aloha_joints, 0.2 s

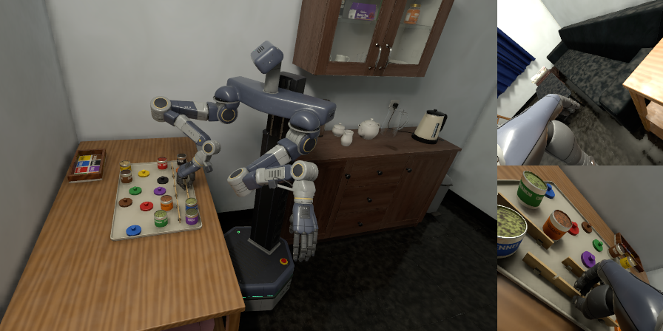R joints 35 90 -120 128 47 -98 132, 349 -200 26, -8 -12 -99, 83 -56 0, 0, tips 15 41 123, 24 54 125, 6 54 125, -10 40 64, -21 39 58. L joints -20 61 66 116 -46 -94 -36, 421 415 145, 0 -1 -100, -77 -64 0, 96, tips 15 12 123, 21 -106 124, 4 -106 125, -13 -107 122, -28 -104 102. Torso joints 518. Base. Camera 1074 670 817, -70 -50 -50, -62 78 9
[-0.344, 1.073, 1.146, 2.030, -0.806, -1.645, -0.637, 1.00, 0.015, 0.012, 0.123, 0.021, -0.106, 0.124, 0.004, -0.106, 0.125, -0.013, -0.107, 0.122, -0.028, -0.104, 0.102, 0.612, 1.563, -2.103, 2.238, 0.827, -1.709, 2.306, 0.00, 0.015, 0.041, 0.123, 0.024, 0.054, 0.125, 0.006, 0.054, 0.125, -0.010, 0.040, 0.064, -0.021, 0.039, 0.058, 0.518, 0.000, 0.000, 0.000]

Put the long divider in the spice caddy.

[-0.344, 1.073, 1.146, 2.031, -0.805, -1.645, -0.638, 1.00, 0.015, 0.012, 0.123, 0.021, -0.106, 0.124, 0.004, -0.106, 0.125, -0.013, -0.107, 0.122, -0.028, -0.104, 0.102, 0.627, 1.582, -2.078, 2.250, 0.848, -1.712, 2.290, 0.00, 0.021, 0.079, 0.099, 0.018, 0.030, 0.113, 0.004, 0.032, 0.111, -0.010, 0.040, 0.061, -0.020, 0.039, 0.055, 0.518, 0.000, 0.000, 0.000]
